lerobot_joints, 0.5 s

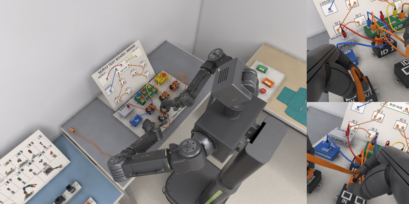R joints 69 39 -113 124 6 -61 125, 412 -26 888, 4 43 -90, 100 -3 3, 2, tips 13 29 104, 13 50 105, 5 38 53, -9 36 47, -18 35 43. L joints 65 46 -113 122 0 -54 123, 414 72 860, 4 -41 -91, -100 -2 -4, 2, tips 13 -28 104, 13 -49 105, 6 -38 53, -9 -36 47, -18 -35 43. Torso joints 790. Base. Camera -25 522 2067, 38 -40 -84, -75 -67 -2
{"right_j1.pos": 69.1, "right_j2.pos": 38.8, "right_j3.pos": -113.1, "right_j4.pos": 124.0, "right_j5.pos": 5.8, "right_j6.pos": -61.2, "right_j7.pos": 125.4, "right_grip.pos": 2, "right_thumb_x.pos": 13.2, "right_thumb_y.pos": 29.3, "right_thumb_z.pos": 104.4, "right_index_x.pos": 13.1, "right_index_y.pos": 49.5, "right_index_z.pos": 105.3, "right_middle_x.pos": 5.4, "right_middle_y.pos": 37.7, "right_middle_z.pos": 52.8, "right_ring_x.pos": -8.7, "right_ring_y.pos": 36.1, "right_ring_z.pos": 46.9, "right_little_x.pos": -18.2, "right_little_y.pos": 34.7, "right_little_z.pos": 43.0, "left_j1.pos": 65.0, "left_j2.pos": 46.5, "left_j3.pos": -113.1, "left_j4.pos": 122.0, "left_j5.pos": 0.3, "left_j6.pos": -53.8, "left_j7.pos": 122.8, "left_grip.pos": 3, "left_thumb_x.pos": 13.3, "left_thumb_y.pos": -28.3, "left_thumb_z.pos": 104.3, "left_index_x.pos": 13.3, "left_index_y.pos": -48.6, "left_index_z.pos": 105.3, "left_middle_x.pos": 5.6, "left_middle_y.pos": -38.1, "left_middle_z.pos": 52.9, "left_ring_x.pos": -8.6, "left_ring_y.pos": -35.6, "left_ring_z.pos": 46.9, "left_little_x.pos": -18.1, "left_little_y.pos": -34.7, "left_little_z.pos": 42.7, "t1.pos": 790.3, "forward.pos": 0.0, "left.pos": 0.0, "turn_left.pos": 0.0}

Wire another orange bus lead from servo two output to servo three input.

{"right_j1.pos": 69.2, "right_j2.pos": 38.7, "right_j3.pos": -113.1, "right_j4.pos": 124.0, "right_j5.pos": 5.9, "right_j6.pos": -61.2, "right_j7.pos": 125.3, "right_grip.pos": 0, "right_thumb_x.pos": 13.2, "right_thumb_y.pos": 42.3, "right_thumb_z.pos": 99.4, "right_index_x.pos": 15.2, "right_index_y.pos": 35.6, "right_index_z.pos": 99.8, "right_middle_x.pos": 5.4, "right_middle_y.pos": 37.8, "right_middle_z.pos": 52.7, "right_ring_x.pos": -9.0, "right_ring_y.pos": 35.5, "right_ring_z.pos": 47.3, "right_little_x.pos": -17.8, "right_little_y.pos": 34.7, "right_little_z.pos": 43.0, "left_j1.pos": 64.7, "left_j2.pos": 46.2, "left_j3.pos": -113.1, "left_j4.pos": 121.5, "left_j5.pos": 0.1, "left_j6.pos": -53.8, "left_j7.pos": 123.0, "left_grip.pos": 0, "left_thumb_x.pos": 13.6, "left_thumb_y.pos": -41.7, "left_thumb_z.pos": 100.0, "left_index_x.pos": 15.2, "left_index_y.pos": -36.0, "left_index_z.pos": 100.5, "left_middle_x.pos": 5.6, "left_middle_y.pos": -38.1, "left_middle_z.pos": 52.9, "left_ring_x.pos": -8.7, "left_ring_y.pos": -35.8, "left_ring_z.pos": 46.6, "left_little_x.pos": -17.6, "left_little_y.pos": -33.9, "left_little_z.pos": 43.5, "t1.pos": 790.1, "forward.pos": 0.1, "left.pos": -0.1, "turn_left.pos": 0.0}
